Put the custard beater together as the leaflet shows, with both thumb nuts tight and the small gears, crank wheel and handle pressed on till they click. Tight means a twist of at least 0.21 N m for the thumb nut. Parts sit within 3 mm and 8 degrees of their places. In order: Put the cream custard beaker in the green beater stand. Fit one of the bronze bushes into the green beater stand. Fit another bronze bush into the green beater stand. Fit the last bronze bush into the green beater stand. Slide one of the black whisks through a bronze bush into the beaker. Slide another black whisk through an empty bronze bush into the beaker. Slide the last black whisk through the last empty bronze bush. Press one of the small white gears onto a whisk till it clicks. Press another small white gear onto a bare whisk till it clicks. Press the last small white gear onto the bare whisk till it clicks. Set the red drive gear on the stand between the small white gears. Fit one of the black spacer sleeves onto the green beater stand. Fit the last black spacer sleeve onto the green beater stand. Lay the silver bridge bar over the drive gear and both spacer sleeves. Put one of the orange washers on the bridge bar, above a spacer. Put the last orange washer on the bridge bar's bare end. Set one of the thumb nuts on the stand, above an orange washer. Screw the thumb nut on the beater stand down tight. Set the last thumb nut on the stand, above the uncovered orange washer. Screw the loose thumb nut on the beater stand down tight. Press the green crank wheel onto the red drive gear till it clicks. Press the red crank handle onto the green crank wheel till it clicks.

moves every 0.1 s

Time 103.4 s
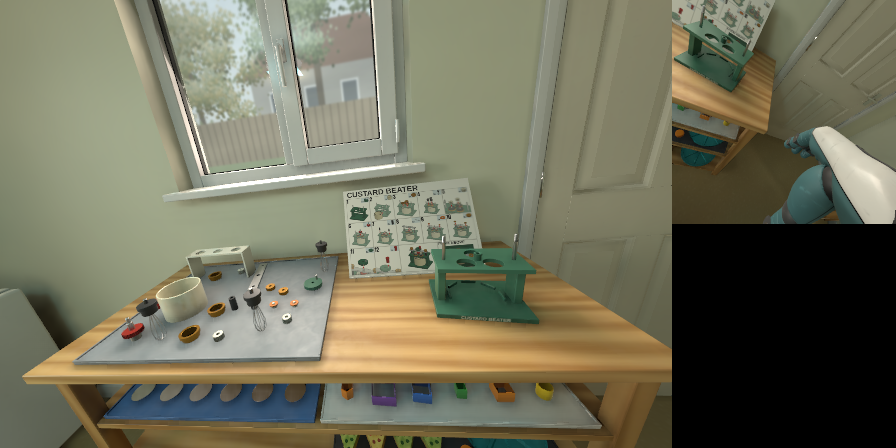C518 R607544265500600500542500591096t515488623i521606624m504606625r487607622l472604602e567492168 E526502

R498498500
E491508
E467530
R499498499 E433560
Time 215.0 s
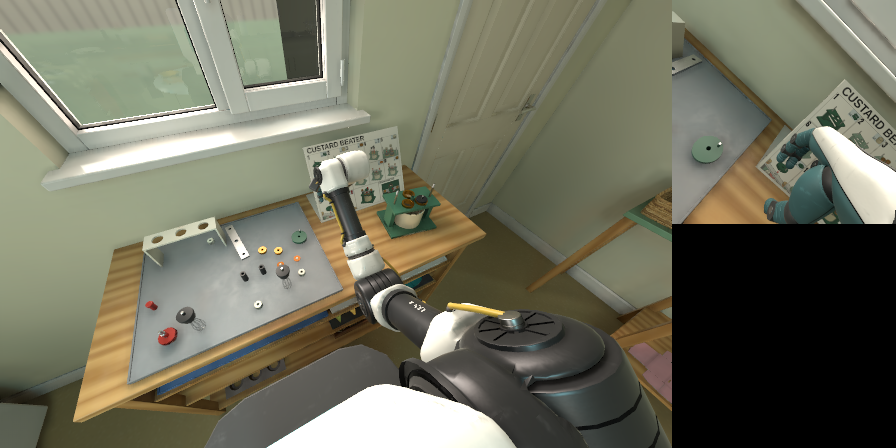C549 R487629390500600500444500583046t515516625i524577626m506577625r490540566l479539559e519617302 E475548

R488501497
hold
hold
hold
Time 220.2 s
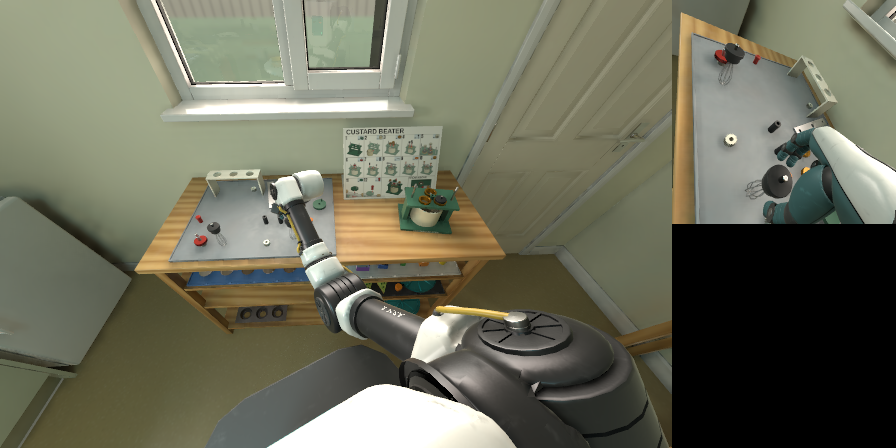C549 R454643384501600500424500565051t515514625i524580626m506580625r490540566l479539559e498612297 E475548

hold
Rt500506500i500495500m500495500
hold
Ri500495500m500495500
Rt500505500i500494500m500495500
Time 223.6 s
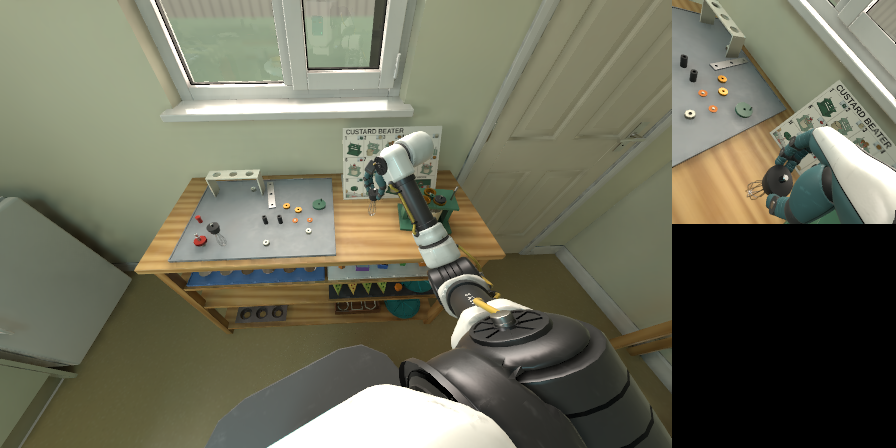C549 R528617392501600500458501591033t515522625i524570626m506570625r490542556l478542551e559611306 E475548

R553484511500508500500
R554484513500509500500
R552484514501509500500
R551484516501509500500
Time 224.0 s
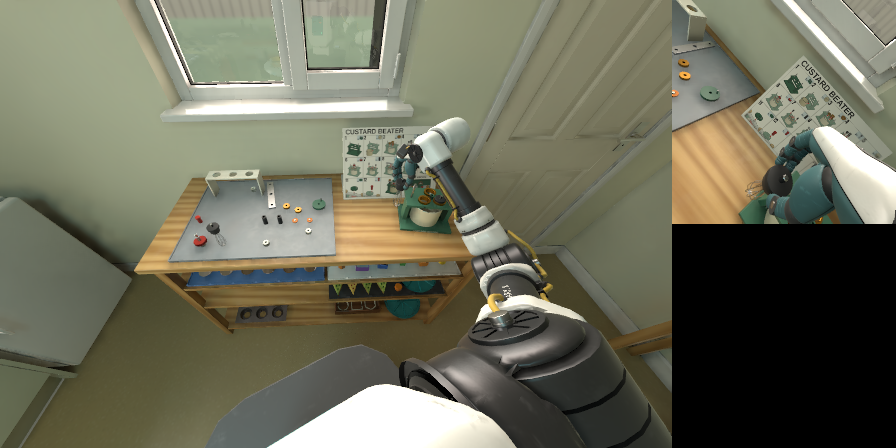C549 R551611398501600500470501595033t515522625i524570626m506570625r490542556l478542551e578598305 E475548

R552484518500509500500
R550484519500508500500
R547486519501508500500
R540494516501507500500
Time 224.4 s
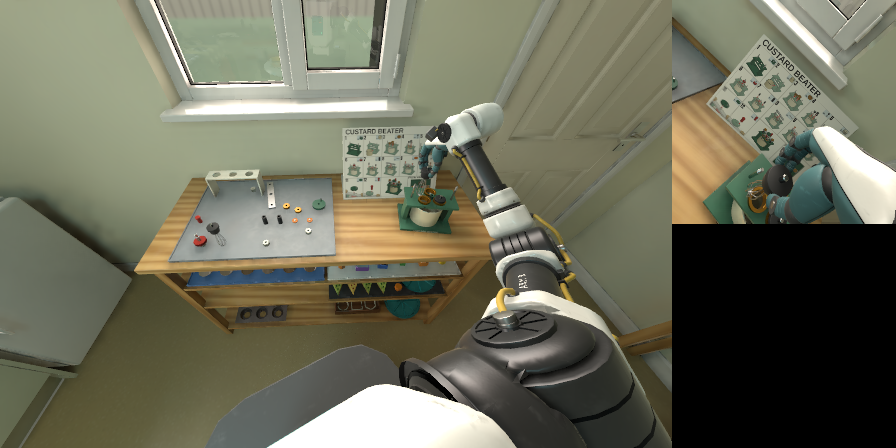C549 R571606406500600500481500598033t515522625i524570626m506570625r490542556l478542551e583588308 E475548

R529508512500507499500
R517517506500505499500
R506519502501503499500
R501513499
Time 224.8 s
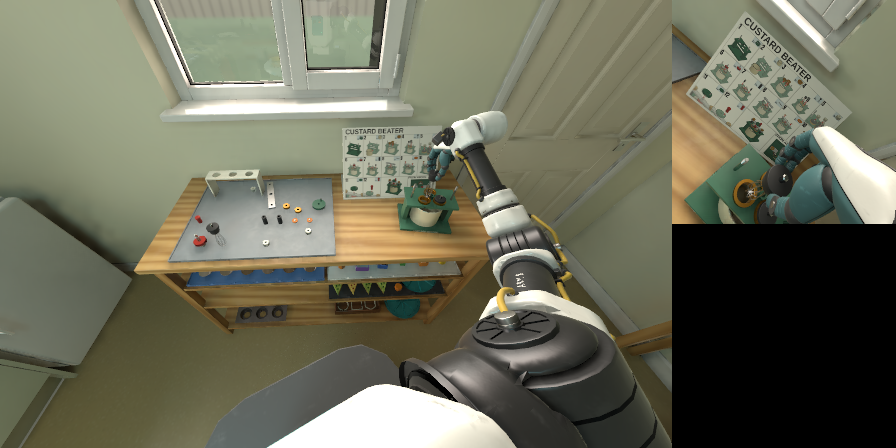C549 R578613409500600500487501599033t515522625i524570626m506570625r490542556l478542551e582588309 E475548

hold
hold
hold
hold
R498502499
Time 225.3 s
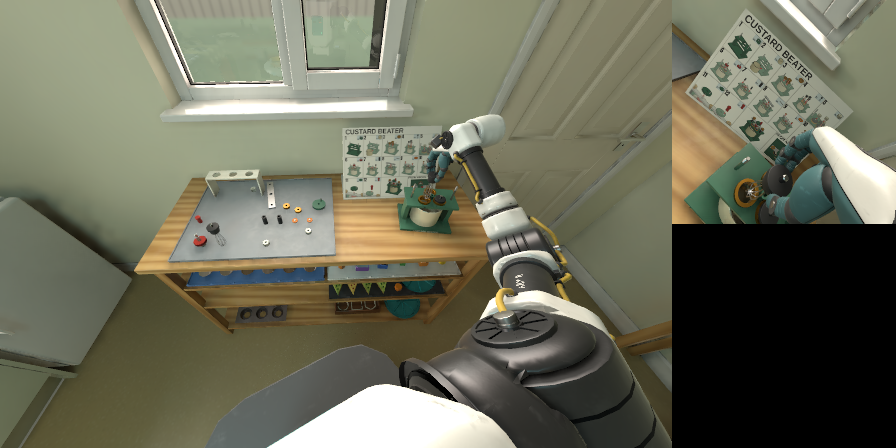C549 R578614409501600500487500599033t515522625i524570626m506570625r490542556l478542551e582589308 E475548

R498506499
R498511499
R499514499
R499518499
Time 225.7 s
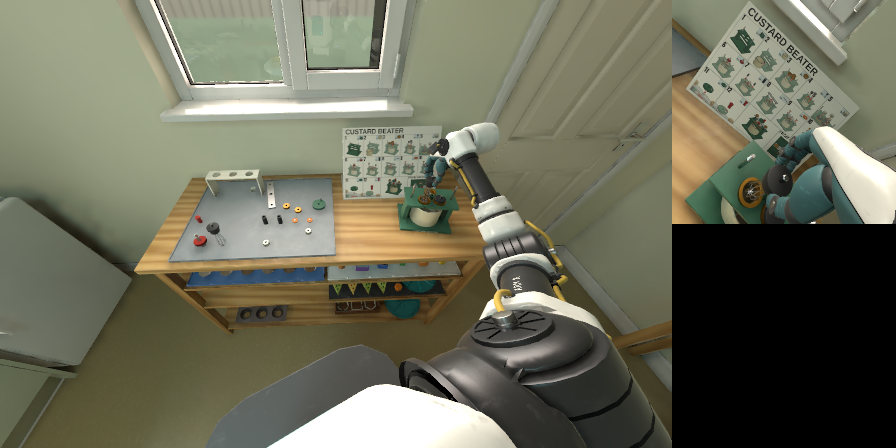C549 R578619409501600500487500599033t515522625i524570626m506570625r490542556l478542551e581591308 E475548

R499521498
R499522498
R500521498
R500519499500500499500
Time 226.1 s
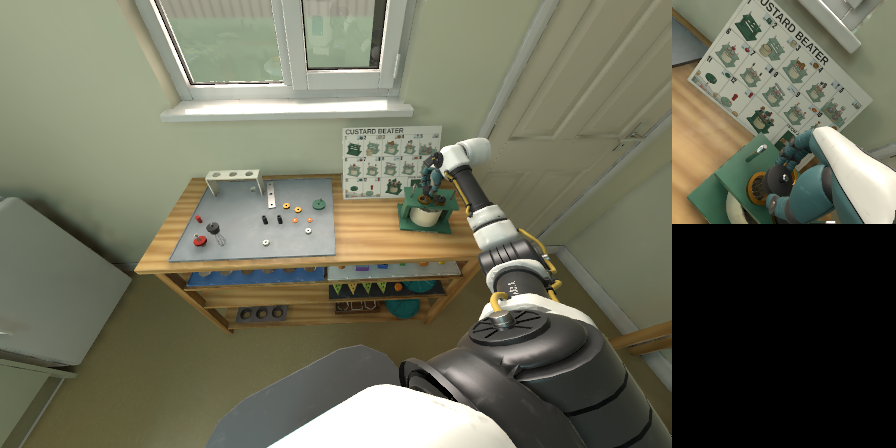C549 R578629409501600500487500599033t515522625i524570626m506570625r490542556l478542551e580594306 E475548

R499516499
R499514499
R499512498
R499510498
